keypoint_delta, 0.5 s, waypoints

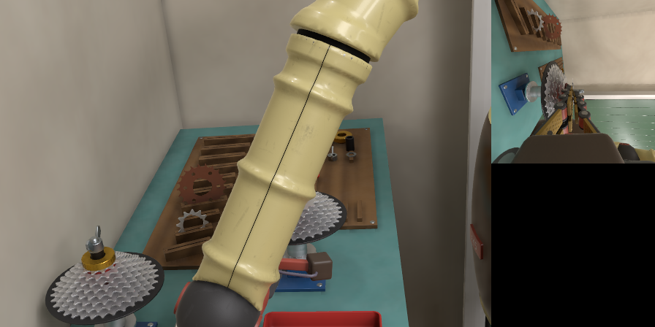R 1 435 787, 27 10 96, 3 -100 9, 1. Base. Camera 577, -5 43 90, 99 12 0

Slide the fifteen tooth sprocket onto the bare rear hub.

R501503500500497501500506500
